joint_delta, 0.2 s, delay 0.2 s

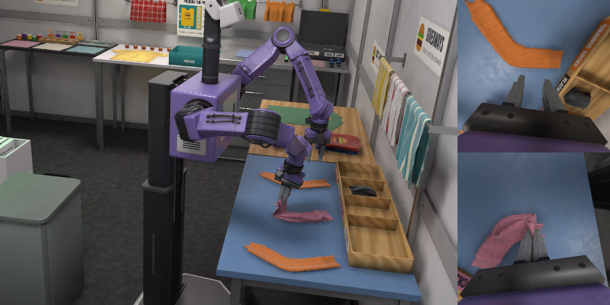R joints 108 30 56 116 -54 -72 16, 369 -77 863, -17 3 -98, -96 20 17, 6. L joints 143 27 24 117 -37 -55 -7, 444 196 932, 0 0 -100, 93 37 0, 38. Torso joints 746. Base. Camera 574 -1768 1709, -22 90 -37, 96 26 6

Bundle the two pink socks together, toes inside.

R447472526360628404337494 L500500500500501499500500 B500500500
